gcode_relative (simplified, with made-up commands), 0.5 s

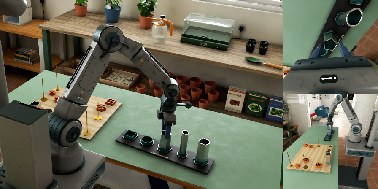R 419 -299 111, 0 0 -100, -84 -54 1, 56. Base. Camera -868 -679 1047, 81 32 -49, 40 -91 6

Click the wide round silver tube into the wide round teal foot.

G91 G1 X-9.0 Y80.1 Z41.9 A-0.1 B0.2 C2.8 S60.3
